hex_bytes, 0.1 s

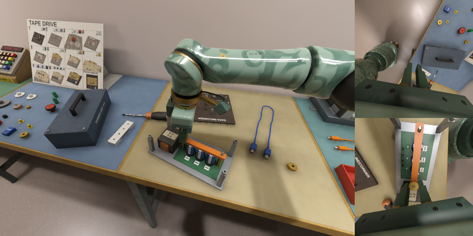R 19 335 286, -1 100 0, -20 0 -98, 23. L -361 132 236, 0 100 0, 0 0 100, 12. Base. Head 0 43. Camera 1255, 0 68 73, 100 0 0

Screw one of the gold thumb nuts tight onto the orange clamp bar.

7FF7FF8007EA81A811B24800800800800800800E52800800800800800
